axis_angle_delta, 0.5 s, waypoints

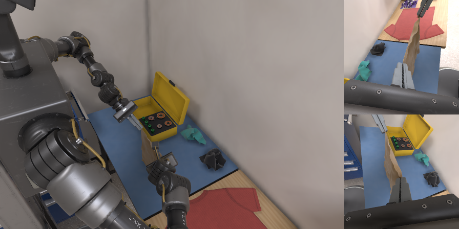R 416 -100 267, 39 68 -61, 90 -17 39, 1. L 420 118 268, 38 -66 -65, -91 -15 -38, 2. Base. Camera 88 -672 1072, 41 64 -65, 85 -52 3

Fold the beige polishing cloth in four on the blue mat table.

right rotation: -0.55 -0.69 0.47 0.1; gripper: 0.0
left position: 0.0 0.0 0.0; rotation: 0.23 -0.96 -0.18 0.1; gripper: 0.0
base: 0.0 0.0 0.0
